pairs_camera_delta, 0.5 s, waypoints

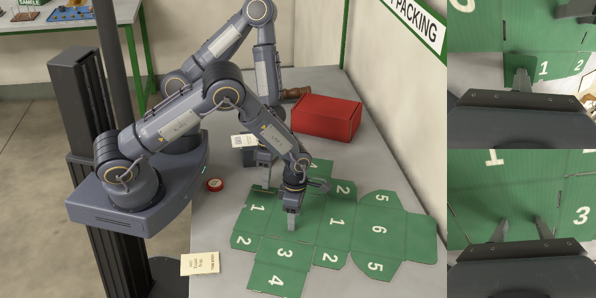R 208 206 1404, 6 82 56, -32 55 -77, 59. L 135 114 1514, -6 96 26, -33 23 -92, 0. Base. Camera 986, -6 -83 -56

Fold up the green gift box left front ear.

R: position x=-2 y=+8 z=+3 rotation rx=+0.0 ry=+0.3 rz=+0.5 grip=+1 | L: position x=+32 y=-57 z=-16 rotation rx=+13.0 ry=+17.3 rz=+2.5 grip=+40 | base forward=+0 left=+0 turn_left=+0.0
